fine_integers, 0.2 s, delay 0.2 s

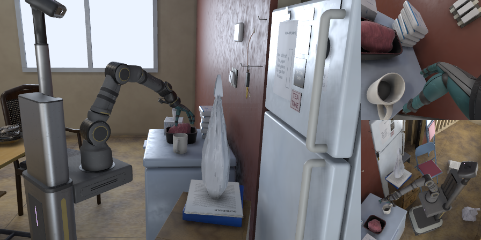R 569 -42 1017, -3 -13 -99, 95 -32 1, 80, tips 13 -7 104, 17 85 105, 3 86 105. Camera -647 -1139 1465, 71 66 -25, 68 -73 1
56932,-4185,101666,24802,17767,-1589,7999,1267,-736,10400,1748,8491,10538,344,8556,10514

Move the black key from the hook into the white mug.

56411,-11120,110186,22311,16502,-5314,7521,1263,-460,10494,1749,8241,10512,347,8244,10507
